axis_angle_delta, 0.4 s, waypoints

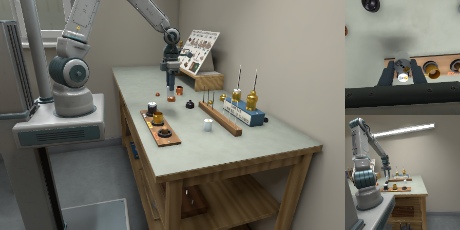R 473 51 146, 0 1 -100, 7 -100 0, 33. Base. Camera 215 -931 432, 25 89 -39, 97 -26 2

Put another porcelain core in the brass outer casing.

position: -6.6 -9.0 -1.4; rotation: -0.01 0.00 1.00 40.9; gripper: 2.3
base: 0.0 0.0 0.0
